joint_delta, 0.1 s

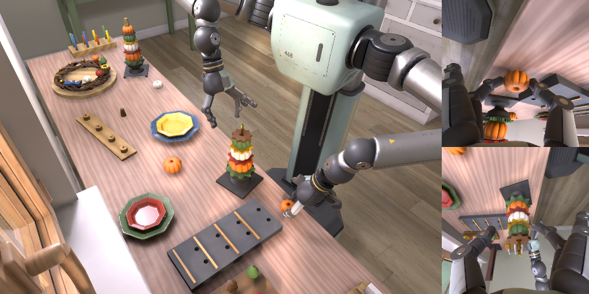R joints 114 38 -97 122 -62 17 7, 448 -26 228, 6 39 -92, -100 9 -2, 70, tips 0 -45 145, 23 99 132, 0 43 147, -23 100 131. L joints 85 76 -103 127 -53 -3 -21, 424 242 31, 16 -40 -90, 93 38 0, 41, tips 0 32 145, 23 -93 137, 0 -27 146, -23 -93 137. Torso joints 663. Base. Camera 977 561 839, -48 -55 -68, -75 66 -1

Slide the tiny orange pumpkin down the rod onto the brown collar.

R506556469493477527383501t500499500i500502497m500500500r500501499 L528506524520462522531485t500491498i500505503m500513497r500506503 B500500500
